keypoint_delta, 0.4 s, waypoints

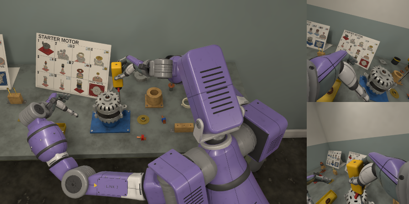R -128 798 896, -72 69 -7, -29 -20 94, 33, tips 27 29 126, 20 80 127, 3 75 127, -13 70 123. L -328 911 823, 62 71 33, 47 0 -88, 96, tips 15 13 123, 21 -105 124, 4 -107 125, -13 -107 122. Base. Camera 1151, 2 73 68, 100 -2 0

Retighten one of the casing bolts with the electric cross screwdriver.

R502505498494497518503502489t494539484i501483498m501487497r501490497 L500500500t500500500i500500500m500500499r500500500
